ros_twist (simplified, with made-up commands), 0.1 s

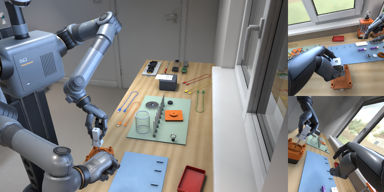R 694 -183 177, 4 49 -87, 8 86 50, 18, tips 17 23 123, 26 70 125, 6 44 75, -13 40 67. L 513 -56 165, 18 -40 -90, -80 -59 10, 9, tips 17 -30 123, 25 -64 124, 6 -45 63, -14 -43 56. Base. Camera 1133 -595 797, -50 71 -49, 83 56 -3

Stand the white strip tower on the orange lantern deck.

right_twist: {linear: {x: 0.000, y: 0.000, z: 0.000}, angular: {x: 0.00, y: 0.00, z: 0.00}}
right_gripper: {position: 0.018}
right_thumb: {thumb_x: 0.000, thumb_y: 0.000, thumb_z: 0.000}
right_index: {index_x: 0.000, index_y: 0.000, index_z: 0.000}
right_middle: {middle_x: 0.000, middle_y: 0.000, middle_z: 0.000}
right_ring: {ring_x: 0.000, ring_y: 0.000, ring_z: 0.000}
left_twist: {linear: {x: -0.006, y: 0.003, z: -0.149}, angular: {x: 0.00, y: 0.00, z: 0.00}}
left_gripper: {position: 0.000}
left_thumb: {thumb_x: 0.000, thumb_y: 0.000, thumb_z: 0.000}
left_index: {index_x: 0.000, index_y: 0.000, index_z: 0.000}
left_middle: {middle_x: 0.000, middle_y: 0.000, middle_z: 0.000}
left_ring: {ring_x: 0.000, ring_y: 0.000, ring_z: 0.000}
cmd_vel: {linear: {x: 0.000, y: 0.000}, angular: {z: 0.00}}
